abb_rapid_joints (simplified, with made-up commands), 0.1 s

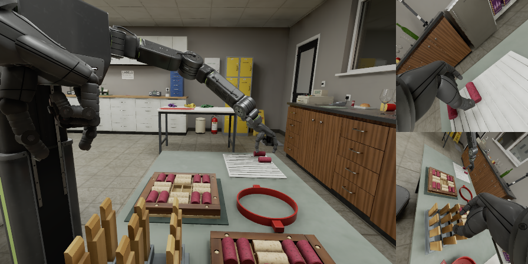R joints 86 79 -93 106 116 -57 -52, 452 -300 243, 0 0 -100, 34 94 0, 15, tips 12 20 104, 13 60 105, 5 36 62, -9 34 55, -18 32 50. L joints 78 42 -120 55 66 -26 61, 647 400 59, 0 -1 -100, -95 -32 0, 36, tips 13 -6 104, 12 -72 105, 5 -36 62, -8 -34 55, -17 -33 50. Torso joints 786. Base. Camera 652 -443 301, -33 92 -21, 94 34 2
T_ROB_R: MoveAbsJ [85.6,78.7,-93.4,106.5,115.8,-56.9,-52.3], v10, fine, tool0;
T_ROB_R: g_MoveTo 15.5;
T_ROB_R: Set_thumb [12.3,19.8,104.0];
T_ROB_R: Set_index [12.8,59.8,105.0];
T_ROB_R: Set_middle [5.5,36.0,62.1];
T_ROB_R: Set_ring [-8.6,34.1,54.9];
T_ROB_R: Set_little [-18.1,32.5,49.8];
T_ROB_L: MoveAbsJ [78.0,41.9,-119.8,54.7,66.1,-26.3,60.9], v10, fine, tool0;
T_ROB_L: g_MoveTo 36.1;
T_ROB_L: Set_thumb [12.9,-5.6,104.4];
T_ROB_L: Set_index [12.2,-72.3,105.3];
T_ROB_L: Set_middle [5.1,-36.4,62.4];
T_ROB_L: Set_ring [-8.1,-33.6,55.3];
T_ROB_L: Set_little [-17.5,-33.1,49.9];
Set_torso [786.1];
Set_base [0.0,0.0,0.0];

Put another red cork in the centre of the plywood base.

T_ROB_R: g_MoveTo 15.4;
T_ROB_R: Set_thumb [12.5,20.3,104.0];
T_ROB_R: Set_index [12.8,59.7,105.0];
T_ROB_R: Set_middle [5.5,36.1,62.2];
T_ROB_R: Set_ring [-8.6,34.2,55.0];
T_ROB_R: Set_little [-17.5,32.5,49.2];
T_ROB_L: MoveAbsJ [74.7,39.7,-119.2,50.2,67.1,-24.0,59.9], v200, fine, tool0;
T_ROB_L: g_MoveTo 36.3;
T_ROB_L: Set_index [12.3,-72.5,105.3];
T_ROB_L: Set_middle [5.1,-36.4,61.9];
T_ROB_L: Set_little [-17.3,-33.1,50.0];
Set_base [-0.2,0.0,0.0];
